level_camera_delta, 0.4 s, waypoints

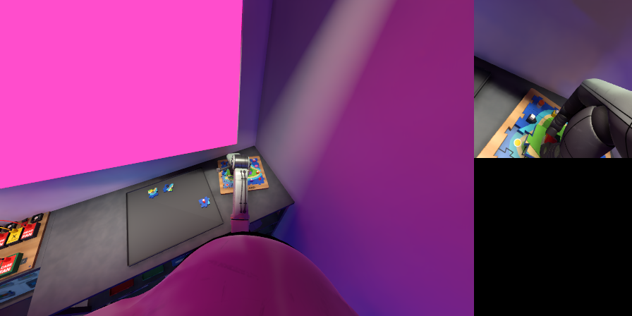R -33 777 563, -5 100 2, -15 -3 99, 2, tips 19 39 148, 22 68 151, 8 54 75, -13 51 67. Base. Head 9 50. Camera 868, 0 76 65, 100 0 0

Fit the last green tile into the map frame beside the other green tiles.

R516528508501510499498t501511497i502488496m500500500r500499501 B500500500
